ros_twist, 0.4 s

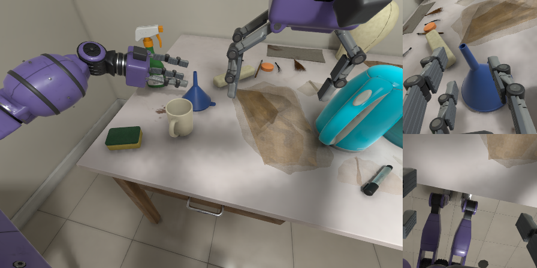R 486 -42 260, 0 0 -100, 0 -100 0, 128. L 708 214 116, 42 -84 -34, -91 -37 -19, 51. Head 14 50. Camera 220 19 438, 62 16 -77, 25 -97 0

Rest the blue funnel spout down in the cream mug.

right_twist: {linear: {x: 0.000, y: 0.000, z: 0.000}, angular: {x: 0.00, y: 0.00, z: 0.00}}
right_gripper: {position: 0.128}
left_twist: {linear: {x: 0.013, y: -0.031, z: -0.013}, angular: {x: 0.00, y: 0.00, z: 0.00}}
left_gripper: {position: 0.051}
head: {pan: 0.00, tilt: 0.00}
